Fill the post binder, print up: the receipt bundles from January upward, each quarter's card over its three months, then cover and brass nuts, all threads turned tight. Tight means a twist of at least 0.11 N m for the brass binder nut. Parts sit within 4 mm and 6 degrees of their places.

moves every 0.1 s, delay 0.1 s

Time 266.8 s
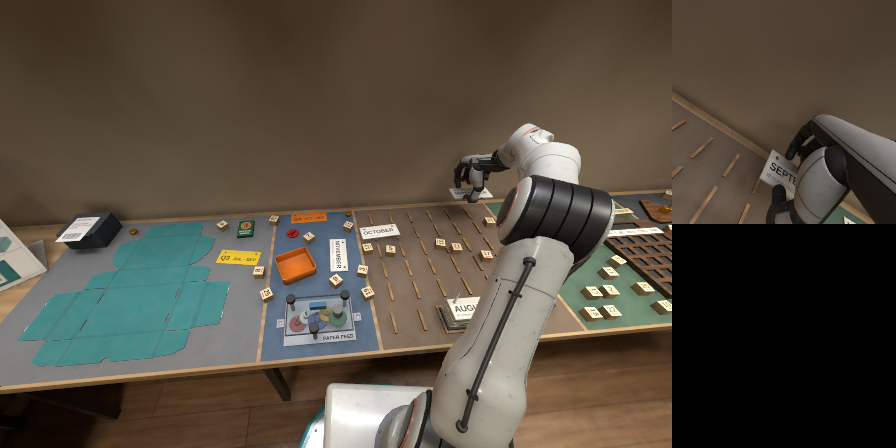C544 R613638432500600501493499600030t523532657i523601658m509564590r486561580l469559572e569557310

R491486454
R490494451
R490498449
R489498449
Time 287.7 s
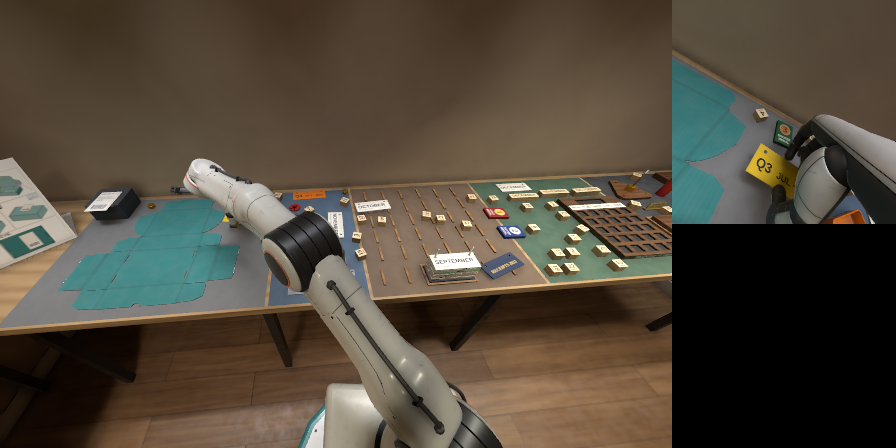C544 R413653421500600500508500600030t523532658i523601659m509564589r486560580l469560572e488576313

R514455496
R533469493500499500500
R547484490
R552492488500499500500
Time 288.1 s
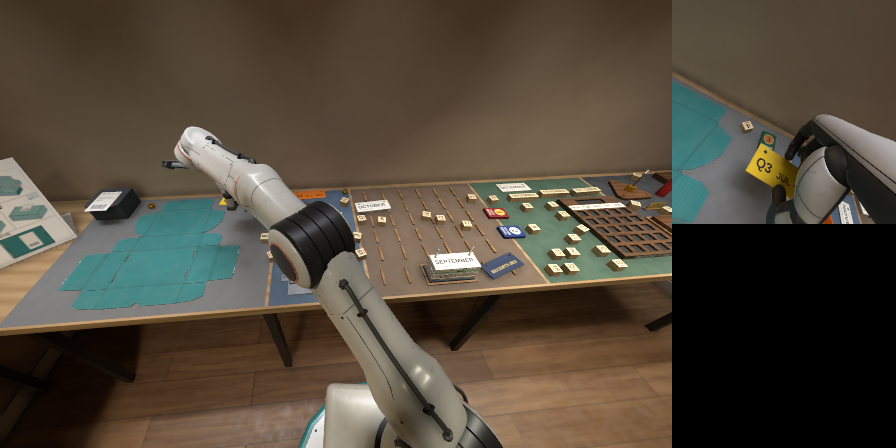C544 R423636419500600500507500600030t523532658i523601659m509564589r486560580l469560572e498563307

R554497487500499500500
R553499487499499500500
R554499487499499500500
R554499487499499499500
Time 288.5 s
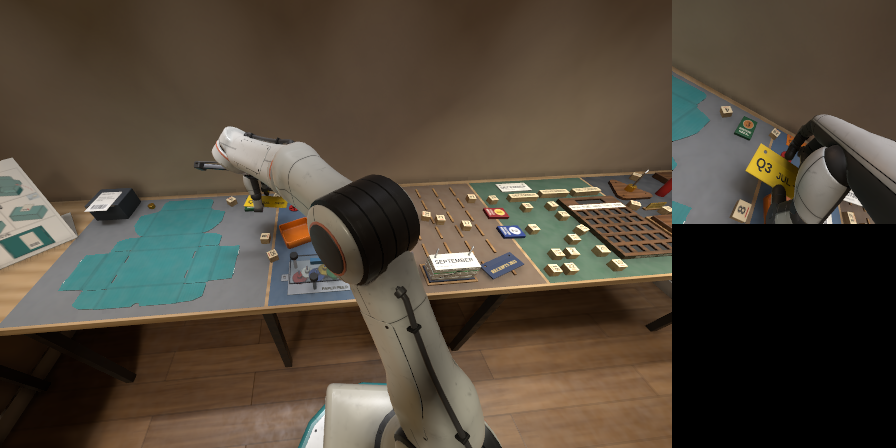C544 R446635414499600501505499600030t523532658i523601659m509564589r486560580l469560572e513549297

R555498487500499499500
R554498488500499499500
R555498488499499499500
R553499488499499499500
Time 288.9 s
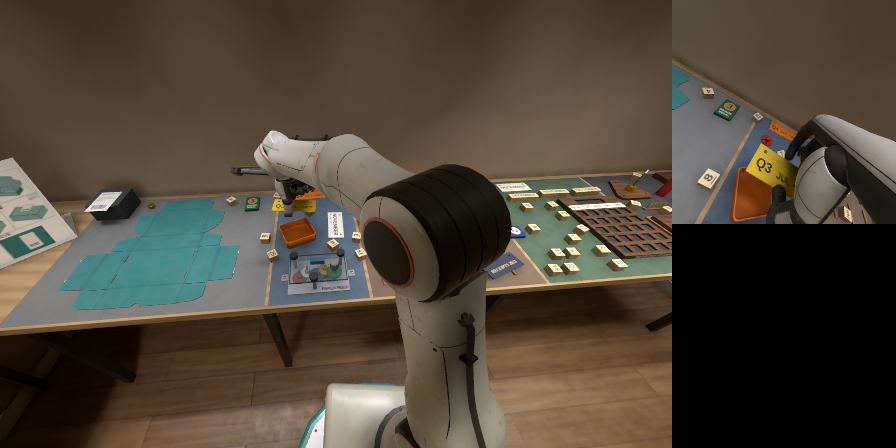C544 R470635409499600501503499600030t523532658i523601659m509564589r486560580l469560572e525541287

R553499488
R553498487499499500500
R555498487499498500500
R555498488
